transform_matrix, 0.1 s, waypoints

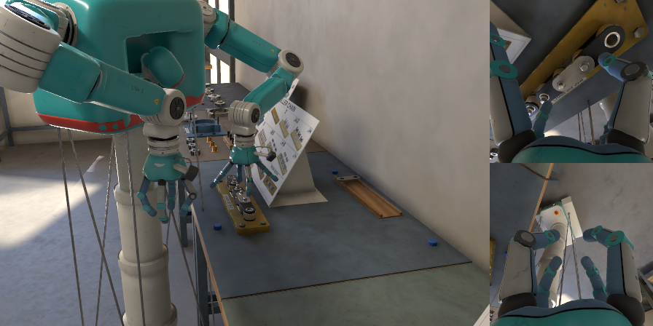R 294 -239 201, -1 0 -100, -90 -43 1, 44, tips 0 -29 123, 29 0 123, 0 29 123, -29 0 123. L 243 182 90, -1 0 -100, 67 -75 -1, 90, tips 0 52 123, 95 0 110, 0 -52 123, -94 0 111. Base. Camera 813 -889 597, -44 83 -34, 88 47 -1
right matrix: 0.427 -0.904 -0.008 0.294 -0.904 -0.427 -0.005 -0.239 0.001 0.010 -1.000 0.201; gripper: 0.044; thumb: 0.000 -0.029 0.123; index: 0.029 0.000 0.123; middle: 0.000 0.029 0.123; ring: -0.029 0.000 0.123
left matrix: 0.746 0.666 -0.013 0.243 0.666 -0.746 -0.001 0.182 -0.011 -0.008 -1.000 0.090; gripper: 0.090; thumb: 0.000 0.052 0.123; index: 0.095 0.000 0.110; middle: 0.000 -0.052 0.123; ring: -0.094 0.000 0.111
base: 0.000 0.000 0.000

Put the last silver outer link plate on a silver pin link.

right matrix: 0.427 -0.904 -0.008 0.293 -0.904 -0.427 -0.005 -0.239 0.001 0.010 -1.000 0.201; index: 0.028 0.000 0.123; ring: -0.028 0.000 0.123
left matrix: 0.815 0.579 -0.014 0.283 0.579 -0.815 0.000 0.187 -0.012 -0.008 -1.000 0.090; gripper: 0.092; index: 0.097 0.000 0.108; ring: -0.097 0.000 0.108
base: 0.001 0.000 -0.001
